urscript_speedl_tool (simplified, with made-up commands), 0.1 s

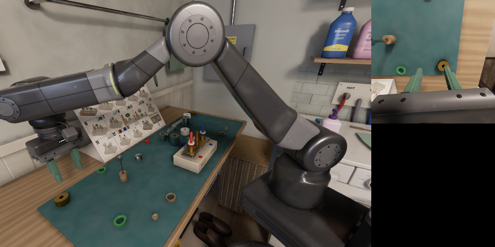R -336 327 383, 0 100 0, -43 0 -90, 46. Base. Camera 441, 0 42 91, 100 0 0

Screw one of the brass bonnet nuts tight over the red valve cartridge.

speedl(in_tool([-0.074, 0.121, 0.118, 0.00, 0.00, 0.00]), a=5)
rq_move(148)
set_base([0.000, 0.000, 0.00])
